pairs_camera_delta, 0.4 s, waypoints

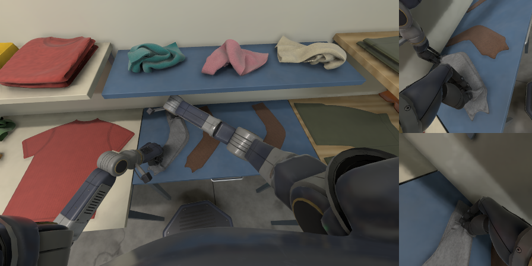R -145 -92 810, -1 53 85, -27 -82 50, 0, tips 13 45 123, 22 49 125, 5 53 127, -12 47 122, -27 49 109. L -183 124 678, 3 50 87, -59 71 -39, 0, tips 16 -30 123, 21 -45 124, 4 -42 123, -13 -47 122, -27 -49 109. Base. Head -10 58. Camera 1463, 0 -53 -85

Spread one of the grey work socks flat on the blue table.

R: position x=+0 y=+0 z=+3 rotation rx=+0.0 ry=+0.1 rz=+0.0 grip=+7 thumb thumb_x=+2 thumb_y=-15 thumb_z=+0 index index_x=+0 index_y=+18 index_z=+1 middle middle_x=-1 middle_y=+18 middle_z=-1 ring ring_x=-1 ring_y=+26 ring_z=+2 little little_x=-2 little_y=+21 little_z=+2 | L: position x=-1 y=+1 z=+0 grip=+21 thumb thumb_x=-1 thumb_y=+10 thumb_z=+1 index index_x=+0 index_y=-27 index_z=+3 middle middle_x=+0 middle_y=-32 middle_z=+3 ring ring_x=-2 ring_y=-28 ring_z=+2 little little_x=-3 little_y=-27 little_z=+2 | base forward=+0 left=+0 turn_left=+0.0
